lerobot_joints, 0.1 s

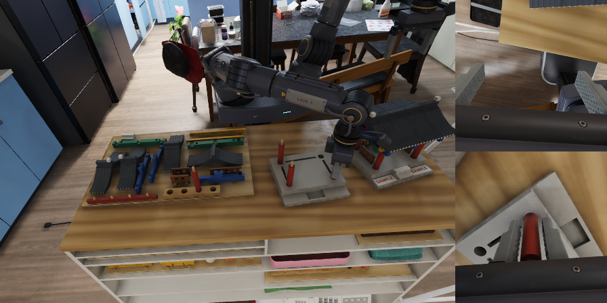R joints -13 77 47 46 -63 86 -10, 587 77 62, 0 0 -100, 86 -51 0, 26. L joints 1 -5 -10 94 -20 87 -10, 340 373 287, 0 0 -100, 0 -100 0, 110. Torso joints 540. Base. Camera 1066 -274 650, -73 5 -68, 14 99 -8
{"right_j1.pos": -12.9, "right_j2.pos": 77.1, "right_j3.pos": 46.9, "right_j4.pos": 45.7, "right_j5.pos": -62.6, "right_j6.pos": 86.3, "right_j7.pos": -10.4, "right_grip.pos": 24, "left_j1.pos": 0.9, "left_j2.pos": -4.9, "left_j3.pos": -9.7, "left_j4.pos": 94.2, "left_j5.pos": -20.5, "left_j6.pos": 87.0, "left_j7.pos": -10.2, "left_grip.pos": 100, "t1.pos": 540.1, "forward.pos": 0.0, "left.pos": 0.0, "turn_left.pos": 0.0}

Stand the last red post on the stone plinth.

{"right_j1.pos": -13.0, "right_j2.pos": 76.8, "right_j3.pos": 46.9, "right_j4.pos": 45.5, "right_j5.pos": -62.5, "right_j6.pos": 86.6, "right_j7.pos": -10.6, "right_grip.pos": 29, "left_j1.pos": 0.9, "left_j2.pos": -4.9, "left_j3.pos": -9.8, "left_j4.pos": 94.3, "left_j5.pos": -20.5, "left_j6.pos": 86.9, "left_j7.pos": -10.2, "left_grip.pos": 100, "t1.pos": 540.2, "forward.pos": 0.0, "left.pos": -0.1, "turn_left.pos": 0.0}
